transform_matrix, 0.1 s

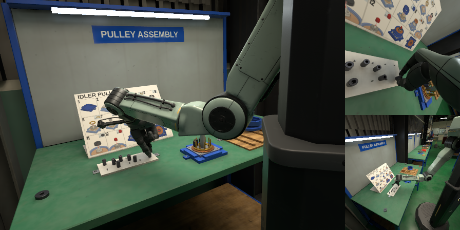R 314 514 34, 9 -24 -97, 98 18 4, 0, tips 19 41 148, 22 68 151, 8 52 83, -13 49 74. Base. Camera -360 150 352, 91 34 -23, 33 -94 -7
matrix: -0.164 0.983 0.087 0.314 0.955 0.180 -0.236 0.514 -0.248 0.044 -0.968 0.034; gripper: 0.000; thumb: 0.019 0.041 0.148; index: 0.022 0.068 0.151; middle: 0.008 0.052 0.083; ring: -0.013 0.049 0.074
base: 0.000 0.000 0.000

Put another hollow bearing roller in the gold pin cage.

matrix: -0.180 0.979 0.091 0.316 0.952 0.197 -0.235 0.510 -0.248 0.044 -0.968 0.059; thumb: 0.020 0.051 0.145; index: 0.024 0.057 0.147; middle: 0.008 0.052 0.079; ring: -0.013 0.050 0.071
